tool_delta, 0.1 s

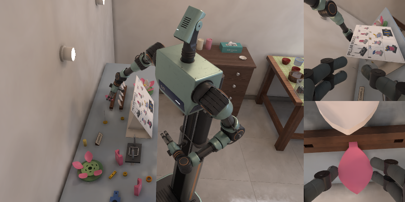R -287 1336 1648, -44 90 2, -4 0 -100, 45, tips 0 -31 145, 12 31 146, -12 31 147. L 133 1095 1011, -38 8 92, 46 88 12, 20, tips 0 19 145, 12 -18 147, -12 -18 146. Base. Camera 2192, 3 64 77, 100 -5 0

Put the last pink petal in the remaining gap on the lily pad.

R495499490500499499485t500504499i500497499m500497500 L500500500500500500501t500499500i500500500m500500500 B500500500
